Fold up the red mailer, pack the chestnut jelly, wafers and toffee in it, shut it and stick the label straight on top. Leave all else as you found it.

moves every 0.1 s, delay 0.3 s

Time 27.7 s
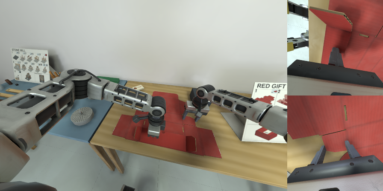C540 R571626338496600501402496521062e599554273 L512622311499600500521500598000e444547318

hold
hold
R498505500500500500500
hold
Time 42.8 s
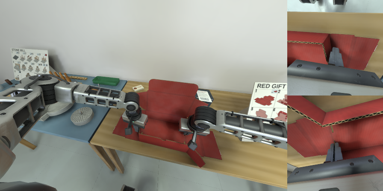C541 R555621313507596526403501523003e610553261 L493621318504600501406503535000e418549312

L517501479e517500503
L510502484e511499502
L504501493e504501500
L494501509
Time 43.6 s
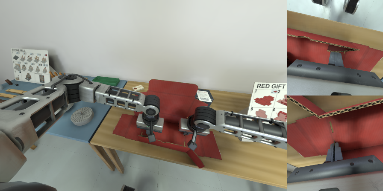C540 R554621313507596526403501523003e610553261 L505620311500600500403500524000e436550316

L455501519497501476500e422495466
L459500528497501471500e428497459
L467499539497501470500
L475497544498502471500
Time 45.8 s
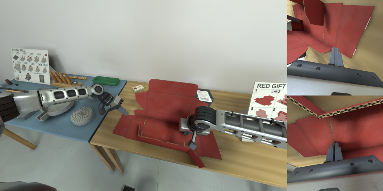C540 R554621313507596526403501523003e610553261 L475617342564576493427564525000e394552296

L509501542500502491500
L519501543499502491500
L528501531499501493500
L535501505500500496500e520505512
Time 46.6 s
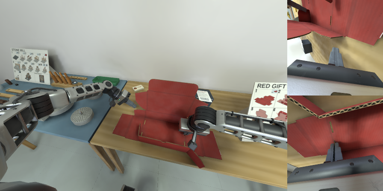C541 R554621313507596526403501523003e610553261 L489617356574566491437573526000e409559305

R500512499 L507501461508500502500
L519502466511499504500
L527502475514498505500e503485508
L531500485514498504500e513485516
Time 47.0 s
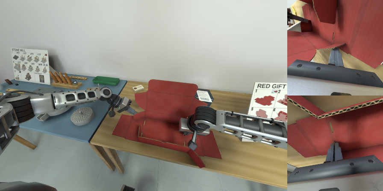C541 R554621313506596526403500522003e610553261 L490618339573568495436571530000e400557299

L533500493512498504500
L536501500511498504500
L530501510510497504500
L522500513506498503500
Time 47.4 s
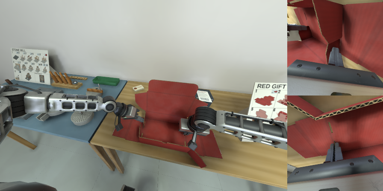C541 R555622313507596527403500523003e611553261 L501618330569572511431560541000e399551300

L514500511
L499500503
L483501491497500501500
L470501488495499501500
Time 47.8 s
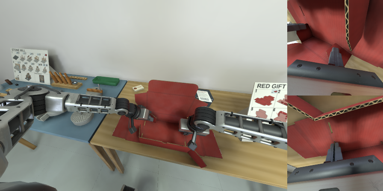C541 R554622313507596527403500523003e610554261 L513618333565573521427551545000e409555306

L464501494494499501500
L456503493495497509500e474482486
L447504485499493520500e477482486
L450505479507491521500
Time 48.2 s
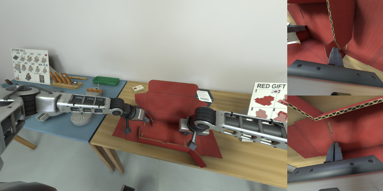C541 R555622313507596527403500523003e610554261 L504618330564575519426552542000e405553304

L463506479515492514500
L473507479520493509500
L480505481522494504500
L486504482523497499500
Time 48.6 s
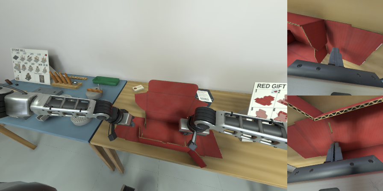C541 R555622314507596527403500523003e610553261 L482619322540586532411529536000e392549294

L490503483523500496500
L491502483523501495500
L491501484523502494500
L492501483523504492500e495512483
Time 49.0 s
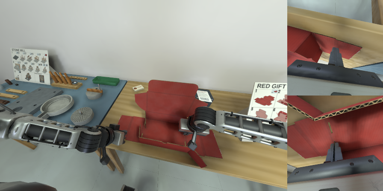C541 R555622313507596527403500523003e610553261 L475621314537573557409516538000e388554288

L494501485520504492500
L498500491511503495500
hold
hold
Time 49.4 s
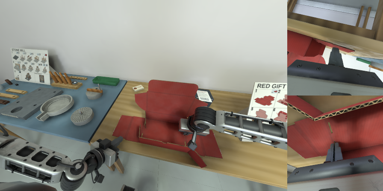C541 R555622313507596527403500523003e610553261 L471622306546544577412512546000e385562278

hold
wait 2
R500509498499499503500 L503500496500499500500
R500509498500499507500 L505500492500497500500
R501508498500499510500 L504502496
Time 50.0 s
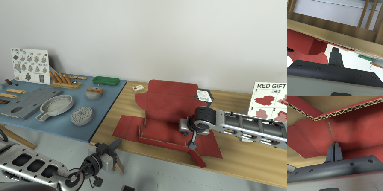C541 R555622313507596527403500523003e610553261 L471622305548541578413512548000e384562277

R501508498501499512500 L503503505
R500508498500499510500 L505503521
R500508498500499506500 L508503534
R499508498499499504500 L508502540
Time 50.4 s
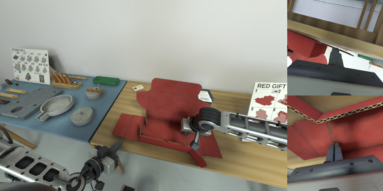C541 R555622313499596528403492522003e613554257 L472622303546541579412512545000e386565277

R499508498499499502500 L507498538e505493514
R499507498497499499500 L505486527500503499500
R499506499494498497500 L502474515500507497500
R498505499492498493500 L504467506496508497500
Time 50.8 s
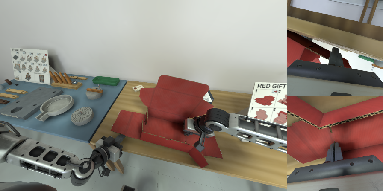C541 R555621313491595530404483522003e616554253 L475623317546540579412512545000e389564283

R498503499491499489500 L509466502490508498500
R499502499492499489500 L512473500484506499500e495473503
R499502499493499491500 L512483500481504501500
R499502499494499493500 L512489500479504502510
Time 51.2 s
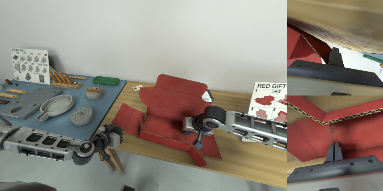C541 R555621313495597525403489522003e613553257 L477613323553541574416515552000e385556281

L511494499478504501509
R500503498497499497500 L510497499478504500500e506481514
L508499499478504499515e508478515
L507502500479504498500e509479515
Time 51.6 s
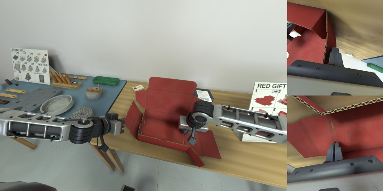C541 R554621314506598517402503522003e608552263 L482604323558559557420529552000e383546284

L506504500480503498500e510482515
Re498499503 L505505500481503498521e511487514
L507506499481503496500e509497512
L511506497480503494500e509508510
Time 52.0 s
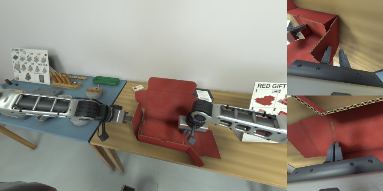C541 R554621313507599516402503522003e608553264 L486604323561572532423545545025e387537290

L511504496483503494500e508512508
L507502497e504507504
L502501499498500499500
hold
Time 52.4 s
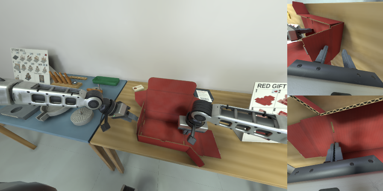C541 R554621313507599516402503522003e608552264 L489606322567574504429563532046e392536296

hold
hold
L509503497500501499500
L517506495499502497500
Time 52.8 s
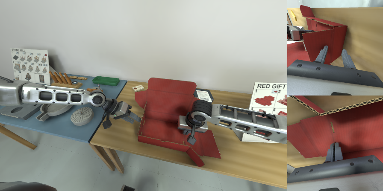C541 R554621313507599516402503522003e608552264 L490606322569573501430565530046e392537296

L521507494499502497500
L521507494
L516508496501499507500
L509509498503497516500e527487521
